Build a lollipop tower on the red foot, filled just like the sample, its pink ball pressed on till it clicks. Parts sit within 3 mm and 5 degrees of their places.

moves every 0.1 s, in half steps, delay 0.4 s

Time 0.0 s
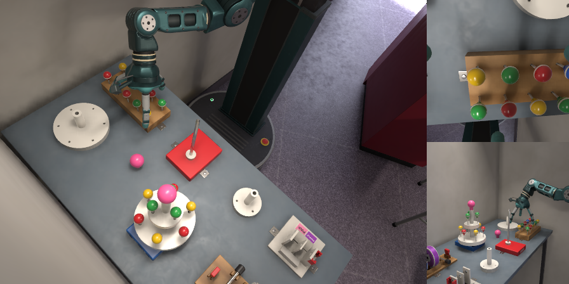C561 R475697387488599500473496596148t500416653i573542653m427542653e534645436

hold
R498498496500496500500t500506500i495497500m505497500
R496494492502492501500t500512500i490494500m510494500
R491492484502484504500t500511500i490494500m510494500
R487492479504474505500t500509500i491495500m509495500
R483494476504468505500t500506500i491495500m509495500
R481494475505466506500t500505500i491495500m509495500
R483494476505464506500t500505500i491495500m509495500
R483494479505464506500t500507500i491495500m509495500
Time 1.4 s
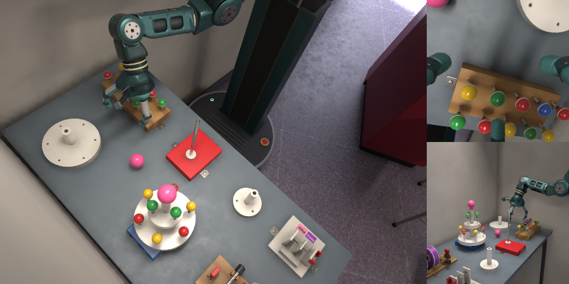C561 R468694377480598500434486574097t500439653i547527653m453527653e523637426

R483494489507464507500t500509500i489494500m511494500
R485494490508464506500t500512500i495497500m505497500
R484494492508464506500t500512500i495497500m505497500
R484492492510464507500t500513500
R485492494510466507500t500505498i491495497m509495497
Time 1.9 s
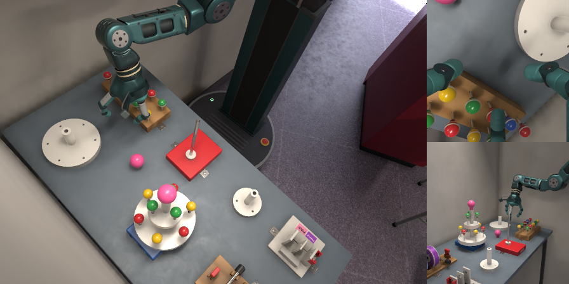C561 R463693373473596499414477546064t500452653i532518653m468518653e517630420

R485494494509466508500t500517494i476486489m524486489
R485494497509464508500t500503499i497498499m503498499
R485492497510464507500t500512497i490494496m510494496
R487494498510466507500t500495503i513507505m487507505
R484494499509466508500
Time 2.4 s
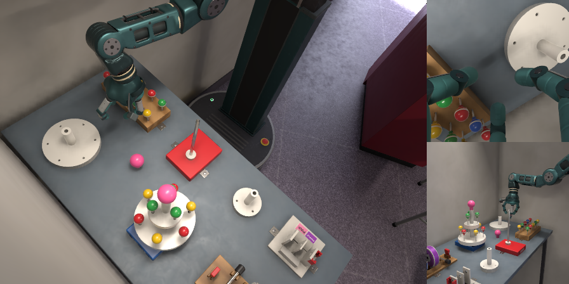C561 R458691371468595497406469513032t500470651i519511650m481511650e513623414

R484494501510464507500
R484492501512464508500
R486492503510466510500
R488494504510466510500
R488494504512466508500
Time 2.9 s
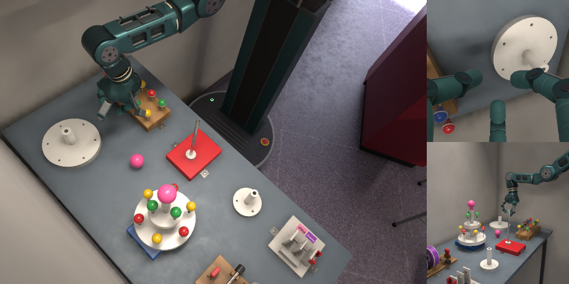C561 R454689371463593493410463478040t500471652i524514652m476514652e511618411

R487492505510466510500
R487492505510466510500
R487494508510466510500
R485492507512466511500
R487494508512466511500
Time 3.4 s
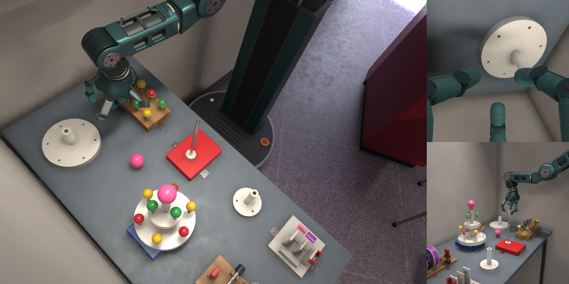C561 R450687372458590489426459446043t500470652i526515652m474515652e512618410

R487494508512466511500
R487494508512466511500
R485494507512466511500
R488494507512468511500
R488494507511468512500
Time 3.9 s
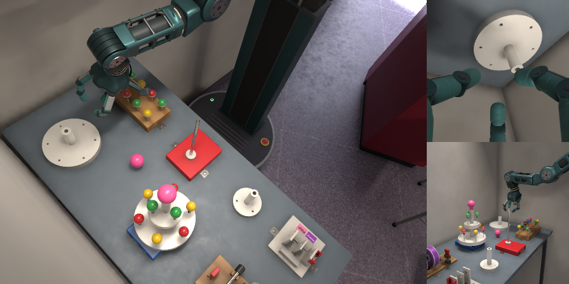C561 R446685374454588484452461422043t500470652i526515652m474515652e515622411

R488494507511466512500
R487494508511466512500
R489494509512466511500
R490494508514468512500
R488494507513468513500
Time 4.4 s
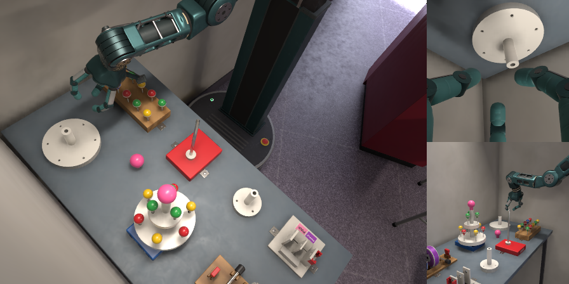C561 R443683375451585479483467407043t500470652i526515652m474515652e518627414

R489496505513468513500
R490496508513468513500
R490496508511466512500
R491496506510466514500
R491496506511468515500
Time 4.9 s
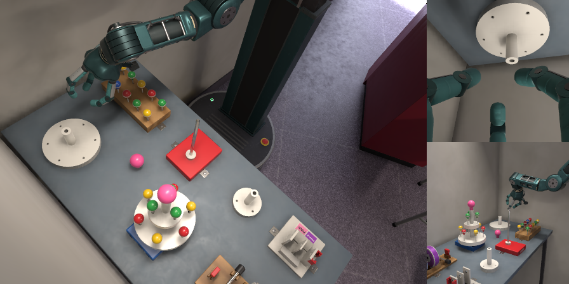C561 R440682377450582473517478404043t500470652i526515652m474515652e522632418

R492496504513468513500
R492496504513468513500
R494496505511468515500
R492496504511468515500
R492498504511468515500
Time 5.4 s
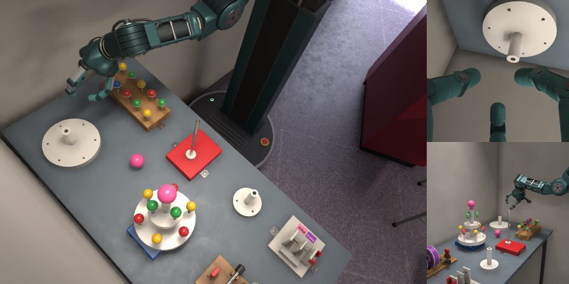C561 R437681379449579466548493412043t500470652i526515652m474515652e527637423

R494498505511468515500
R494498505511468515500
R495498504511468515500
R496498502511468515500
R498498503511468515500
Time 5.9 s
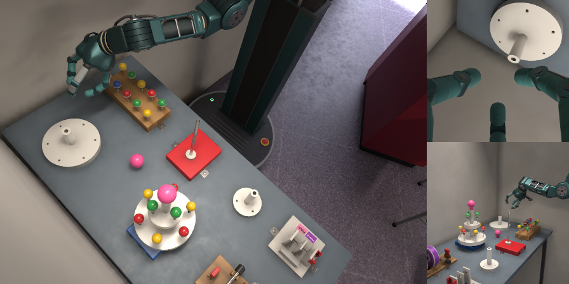C561 R435680380450577460572510431043t500470652i526515652m474515652e530641429

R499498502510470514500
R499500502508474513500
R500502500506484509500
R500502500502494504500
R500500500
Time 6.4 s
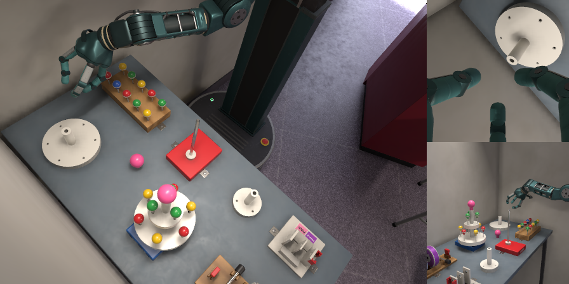C561 R434679380453575453586528457043t500470652i526515652m474515652e533644434

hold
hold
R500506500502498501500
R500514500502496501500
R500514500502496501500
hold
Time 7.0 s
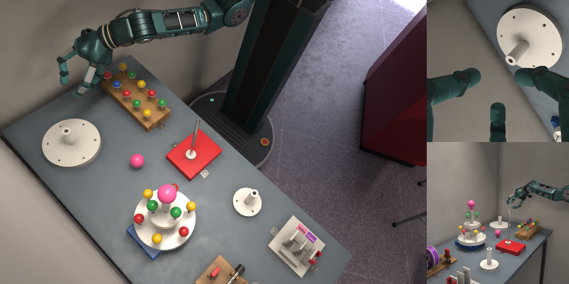C561 R434679380453574452588532465043t500470652i526515652m474515652e534644435

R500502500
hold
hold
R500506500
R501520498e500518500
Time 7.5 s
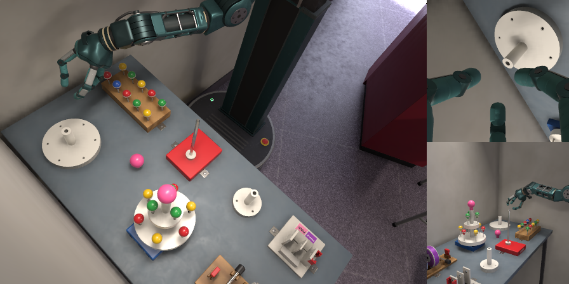C561 R434682380454574452588533467043t500470652i526515652m474515652e534644435

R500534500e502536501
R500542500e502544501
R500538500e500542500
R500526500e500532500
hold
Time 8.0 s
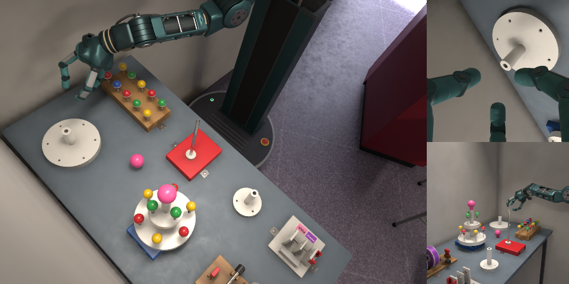C561 R434686380454574451588533467043t500470652i526515652m474515652e534648435

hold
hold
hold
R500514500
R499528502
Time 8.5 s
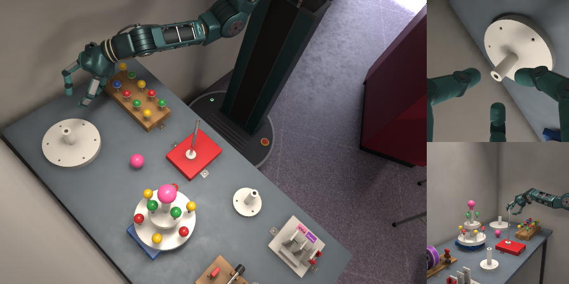C561 R434692380454574452588533467043t500470652i526515652m474515652e534654435

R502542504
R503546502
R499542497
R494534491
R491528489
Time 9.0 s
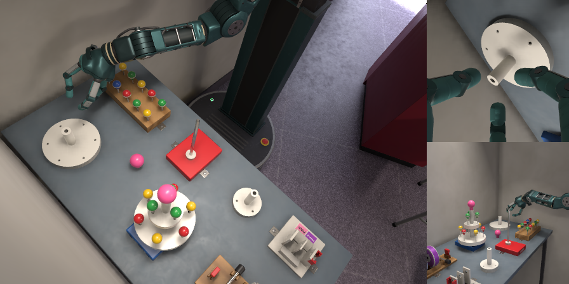C561 R434697381454574452588533467043t500470652i526515652m474515652e534654435

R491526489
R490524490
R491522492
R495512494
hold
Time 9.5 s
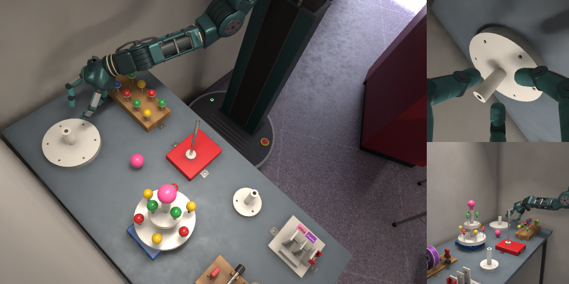C561 R433706379454574451588533467043t500470652i526515652m474515652e530652433

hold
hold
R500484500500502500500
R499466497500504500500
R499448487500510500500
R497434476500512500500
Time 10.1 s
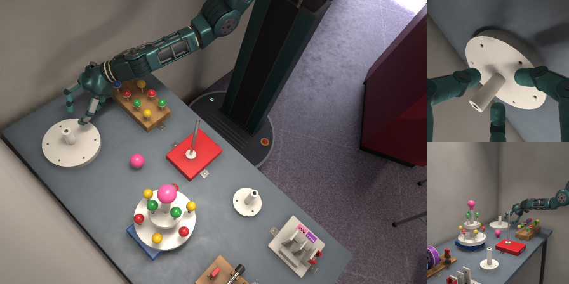C561 R431709377454574451588533467043t500470652i526515652m474515652e527650431

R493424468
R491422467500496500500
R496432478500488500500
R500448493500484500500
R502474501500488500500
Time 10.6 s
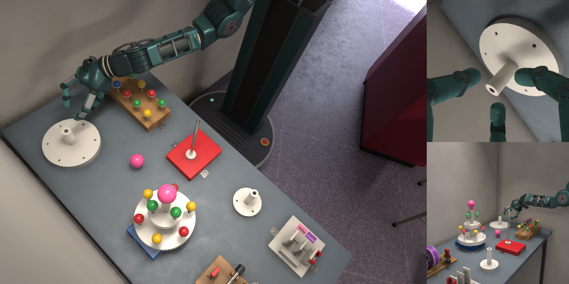C561 R431697374451574455586533461043t500470652i526515652m474515652e529650429

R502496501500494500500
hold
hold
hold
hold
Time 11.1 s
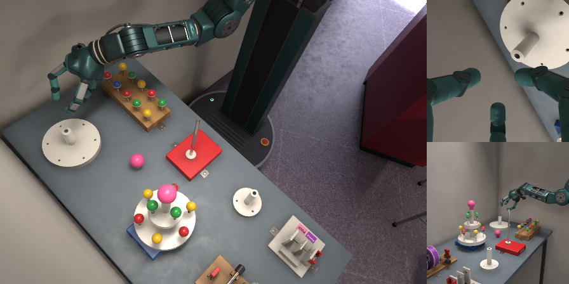C561 R430683370455574450589533470043t500470652i526515652m474515652e527650429

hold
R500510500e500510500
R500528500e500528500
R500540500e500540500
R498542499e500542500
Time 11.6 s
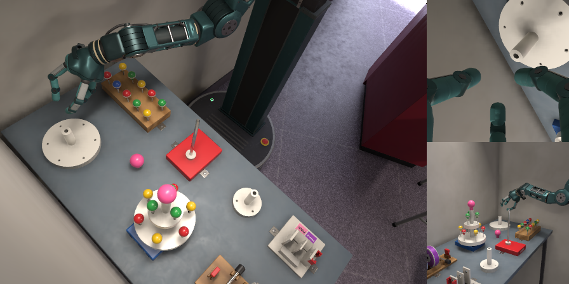C561 R430684370455574450589533470043t500470652i526515652m474515652e527650429

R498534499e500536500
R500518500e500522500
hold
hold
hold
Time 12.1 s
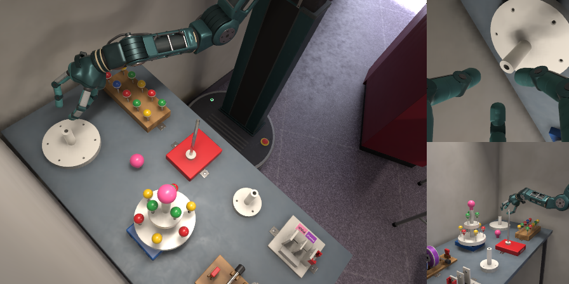C561 R430693370456574450589533470043t500470652i526515652m474515652e527659429

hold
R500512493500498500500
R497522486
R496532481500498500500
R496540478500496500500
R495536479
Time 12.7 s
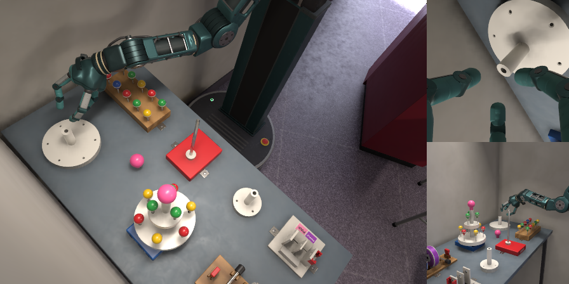C561 R430694370455574450589533470043t500470652i526515652m474515652e527660429

R493528485
R491524489
R492524490
R492522490
R493520493
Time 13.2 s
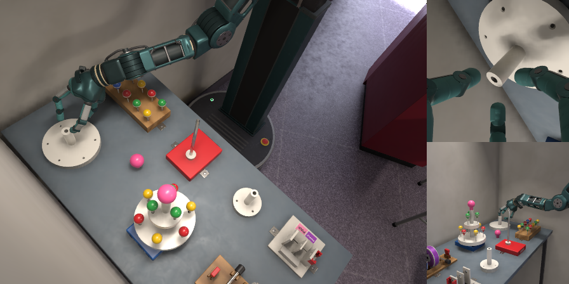C561 R429703365457574449590533472043t500470652i526515652m474515652e524657425

R496510495
hold
hold
hold
Rt500505500i496498500m504498500
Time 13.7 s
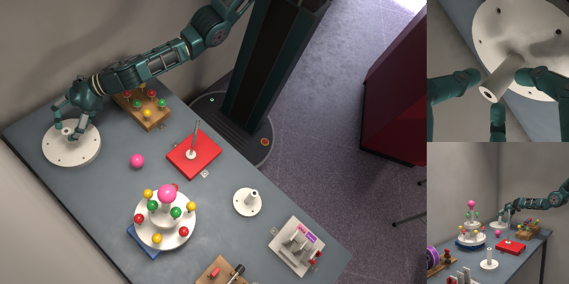C561 R427709362457574449590533472043t500470652i526515652m474515652e520653422

hold
Rt500505500i496498500m504498500
Rt500505500i496498500m504498500
Rt500505500i496498500m504498500
Rt500501500i496498500m504498500
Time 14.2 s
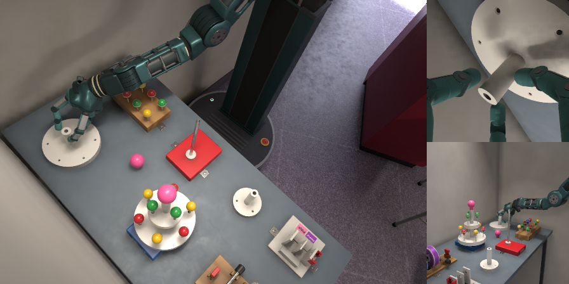C561 R427709362457574449590533472039t500472652i524514652m476514652e520653422

Rt500499500i496498500m504498500
Ri496498500m499500500
Ri496498500
Rt500502499i499499499m503499499
Rt500506498i495497497m508496497
